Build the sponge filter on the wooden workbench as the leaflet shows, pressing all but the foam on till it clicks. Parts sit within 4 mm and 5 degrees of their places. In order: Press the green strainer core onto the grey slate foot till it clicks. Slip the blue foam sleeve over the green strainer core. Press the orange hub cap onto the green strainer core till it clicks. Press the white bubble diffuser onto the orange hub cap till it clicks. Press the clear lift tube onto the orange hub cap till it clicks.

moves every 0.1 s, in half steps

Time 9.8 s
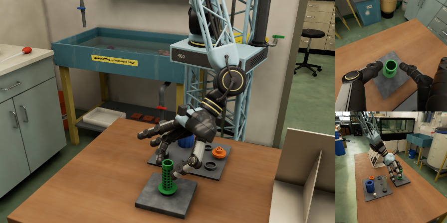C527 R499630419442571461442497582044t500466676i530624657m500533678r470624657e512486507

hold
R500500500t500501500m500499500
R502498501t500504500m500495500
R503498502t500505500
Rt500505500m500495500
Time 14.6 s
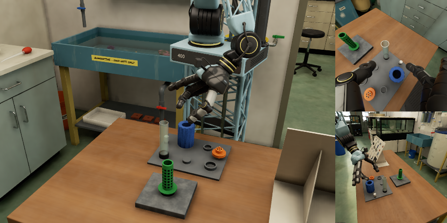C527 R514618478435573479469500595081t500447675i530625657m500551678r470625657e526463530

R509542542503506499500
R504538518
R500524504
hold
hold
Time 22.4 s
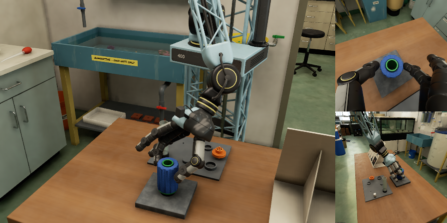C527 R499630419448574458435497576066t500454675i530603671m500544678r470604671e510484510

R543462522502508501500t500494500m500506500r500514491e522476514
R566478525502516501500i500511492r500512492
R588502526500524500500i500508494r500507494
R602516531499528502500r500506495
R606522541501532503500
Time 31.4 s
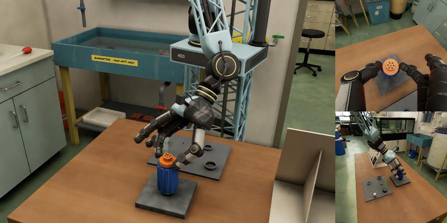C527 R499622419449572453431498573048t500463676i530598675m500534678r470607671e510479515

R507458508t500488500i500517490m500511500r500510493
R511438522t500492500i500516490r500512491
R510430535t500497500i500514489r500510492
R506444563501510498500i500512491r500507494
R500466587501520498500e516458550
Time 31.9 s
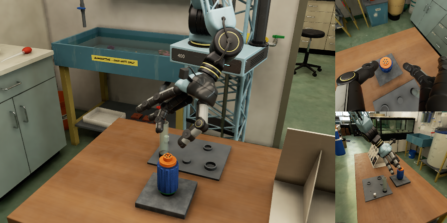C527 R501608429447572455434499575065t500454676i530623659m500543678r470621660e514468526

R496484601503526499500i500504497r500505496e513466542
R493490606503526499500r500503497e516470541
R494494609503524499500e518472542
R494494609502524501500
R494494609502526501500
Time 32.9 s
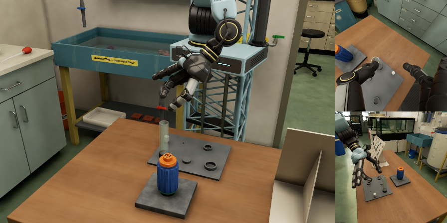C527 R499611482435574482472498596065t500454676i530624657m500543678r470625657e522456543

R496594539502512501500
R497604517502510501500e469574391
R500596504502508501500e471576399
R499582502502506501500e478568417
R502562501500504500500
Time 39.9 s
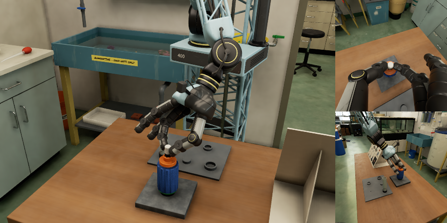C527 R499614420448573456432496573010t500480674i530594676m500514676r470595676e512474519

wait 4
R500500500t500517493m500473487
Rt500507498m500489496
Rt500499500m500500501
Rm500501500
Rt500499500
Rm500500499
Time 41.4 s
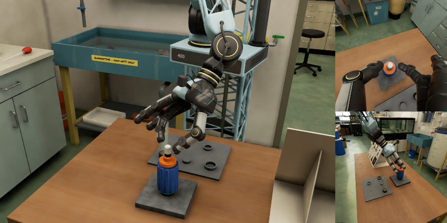C527 R499611420448573456432496573037t500468675i530608669m500529677r470610668e513471522

R504454541500510500500t500492501i500515489m500509501r500513490
R499478564500518500500i500512491r500509492
R493502578499526502500t500499500i500508494r500506495
R492518589499530502500
R489524594499528502500i500501499
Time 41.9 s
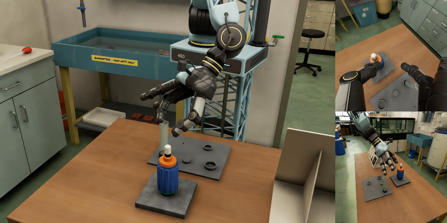C527 R499607439440572465447497585053t500461676i530624658m500537678r470625657e517465529

R489524597501528503500e503494506
R490524595502526501500
R493522583502524501500
R491518573499520502500
R494516556499516502500
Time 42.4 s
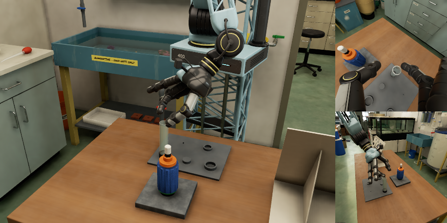C527 R497612461434572477465498594053t500461676i530624657m500537678r470625657e519463531

R495512541502512501500
R497506521
hold
R500500500500502500500
hold
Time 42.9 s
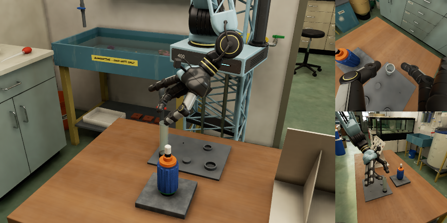C527 R496614465433572480469497595053t500461676i530624657m500537678r470625657e519463531

hold
R499514502t500502500m500498500
R499530502t500505500m500495500
R500544500t500506499i500498501m500490498r500499501
R500550500t500501500i500500499m500499500r500500499
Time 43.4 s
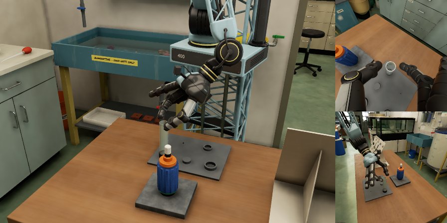C527 R496620465433572481469497595043t500465676i530623658m500531677r470624657e518467526

R500556500t500502500i500501499m500498500
R500556500m500502501
R500550500t500501500r500505496e487538458
R499542502r500505496
R499530502
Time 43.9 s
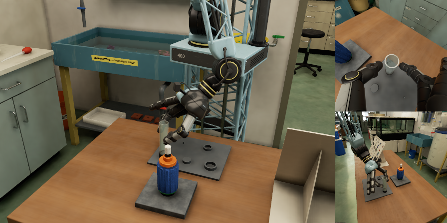C527 R496633465433572481469497595044t500465676i530625657m500532678r470624658e516476515

R500520500500500500500
R500510500
hold
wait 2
Rt500501500m500498500
Rt500505500m500495500
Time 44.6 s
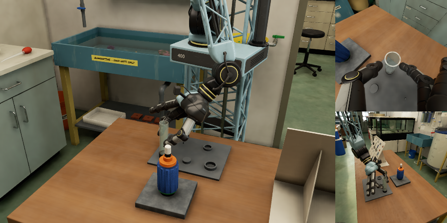C527 R496635465433572481470497595043t500465676i530625657m500532678r470625657e516478513

hold
Rm500495500
Rt500504500m500495500
Rt500504500m500495500
Rt500504500m500495500
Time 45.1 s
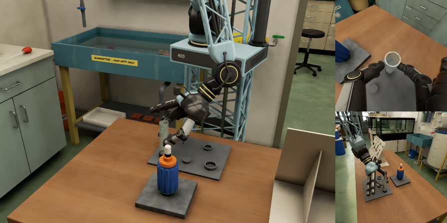C527 R496635465433572481470497595031t500471676i530625657m500525678r470625657e515478513

Rt500504500m500495500
Rt500501500m500499500
Rt500508497i500497503m500486495r500498502
Rt500517494i500493506m500473488r500494505
Rt500525490i500493506m500463481r500493506
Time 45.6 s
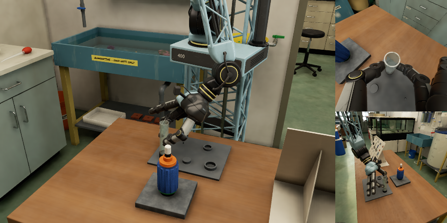C527 R496635465433572481470497595023t500474675i530623659m500521677r470623658e515478513

R500496500i500492506m500465482r500492506
R500480500t500525490i500492506m500465483r500492506
R500458500i500492506r500492506
R501436503500498500500i500492505r500492505
R501422498i500492505r500492505
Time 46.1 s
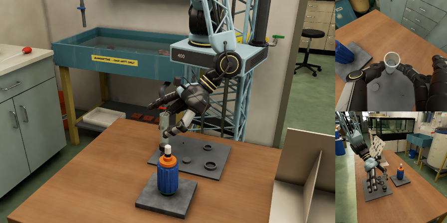C527 R496626465433572480469497595022t500475675i530609669m500520677r470610668e517472519

R500412484i500492505r500492505
R503410465500498500500i500492505r500492505
R505418441500496500500i500492504r500492505e503470543
R505432425500492500500
R506444412500492500500
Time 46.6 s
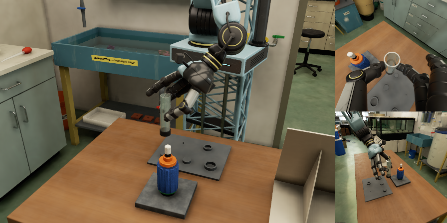C527 R497605452434572478465497594022t500475675i530598675m500520677r470599675e519462532

R508450408500492500500i500496502
R509450406500492500500
R506452407500492500500
R506456412500492500500
R508460420497492501500
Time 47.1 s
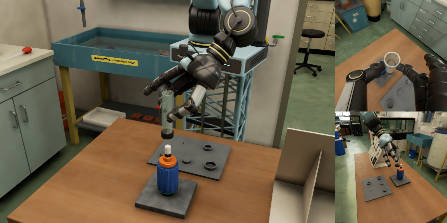C527 R499593428436572474459496591022t500475675i530595676m500520677r470599675e519465529

R506468432497494501500
R502480446
R500498468
R501512487
R500512500
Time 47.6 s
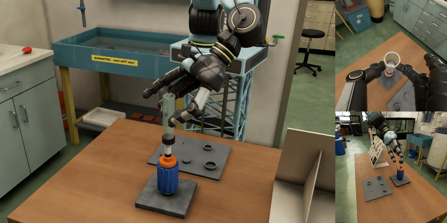C527 R499591419436572473458497591022t500475675i530595677m500520677r470599675e518468524

hold
R500500500500498500500
hold
hold
hold
R499504502497500501500
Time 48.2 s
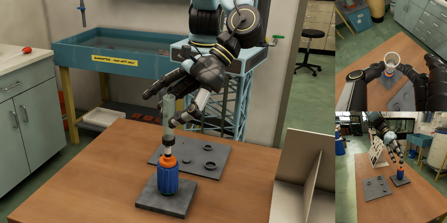C527 R499592419436572472457497590022t500475675i530595677m500520677r470599675e518468524

R499508502
R499512502
R499512502
R499512502
R500510500
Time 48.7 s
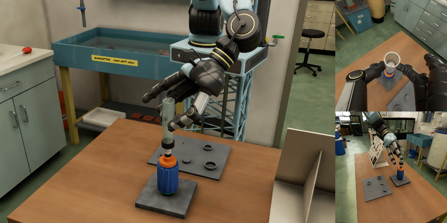C527 R499594419436571471457497590022t500475675i530595677m500520677r470599675e518469523

R500512500
R500512500
R500512500
R500512500
R499512502
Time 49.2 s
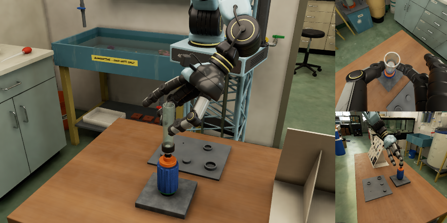C527 R499597419436571471457497590022t500475675i530595677m500520677r470599675e518470521

R499512502
R500510500e492506493
R500510500
R498512499
R500512500
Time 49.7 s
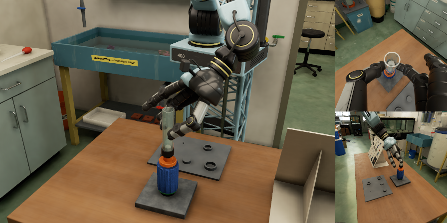C527 R499600419436571471457497590022t500475675i530595677m500520677r470599675e517472519

R502512501
R499512502
R499512502
R500512500
R500512500
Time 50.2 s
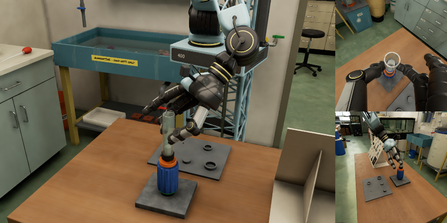C527 R499604419436571471457497590022t500475675i530595677m500520677r470599675e517473518

R500510500
R500510500
R500514500
R499516502
R500500500
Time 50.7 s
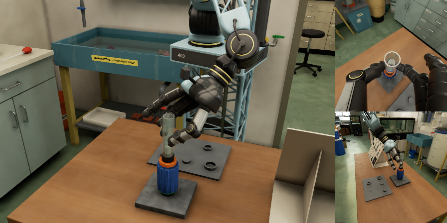C527 R499605419436571471457498590022t500475675i530595677m500521677r470599675e517474517

hold
hold
Rm500464482
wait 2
Rt500518493m500472488
R500500500t500506498m500490497
Rt500499500m500500501
Rm500501500
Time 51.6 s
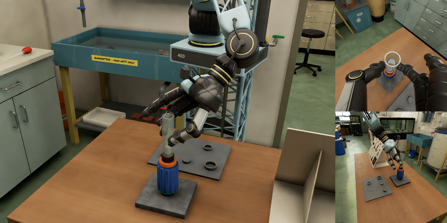C527 R499605419436571471457497590026t500473675i530595677m500523678r470599675e517474517

Rt500499500
Rm500500499
Rt500497500m500502500
R501496503t500492500i500510495m500508500r500509495
R512482507t500488500i500517491m500513500r500515491
R524464514t500487500i500521487m500514500r500519487
R541448521t500488500i500519487m500512500r500516488
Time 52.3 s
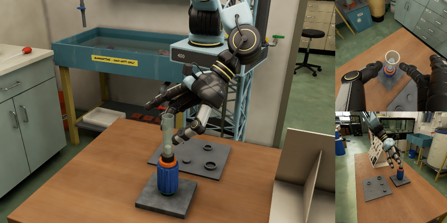C527 R501603420436571471457498590043t500465675i530606671m500532678r470609670e519472519

R553442527t500488500m500511500r500511491
R565440532t500488500i500509493m500511500r500508494
R572442535t500490500i500504496m500510500
R567450533
R556458527i500503497r500501499
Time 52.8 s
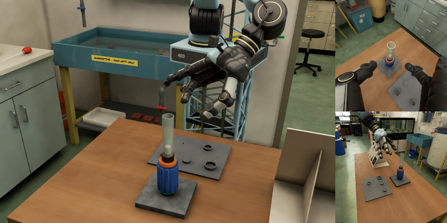C527 R518587428436571471456498590077t500449675i530621660m500549678r470624658e526463529

R539470520i500503497
R527480513i500503497
R514488508i500503497
R505496503i500503497
Ri500503497
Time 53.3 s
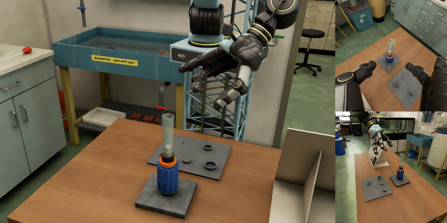C527 R524582431436571471457498590079t500448675i530619662m500550678r470624657e529460533

hold
Ri500503497
Ri500507494
Ri500507494
hold
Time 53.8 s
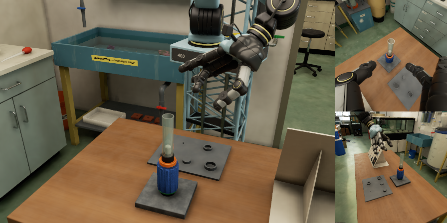C527 R524582431436571471457497590079t500448675i530623659m500550678r470624657e529461532

hold
hold
hold
hold
hold
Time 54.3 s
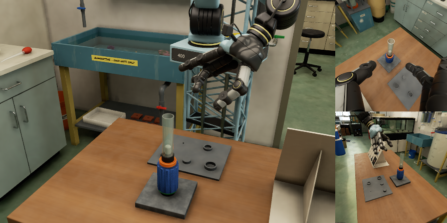C527 R524582431436571471457497590079t500448675i530625657m500550678r470624657e529461532

hold
hold
hold
hold
hold
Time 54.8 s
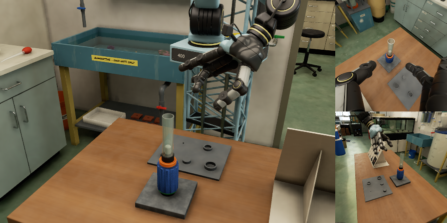C527 R524582431436571471457497590079t500448675i530625657m500550678r470624657e529461532

done
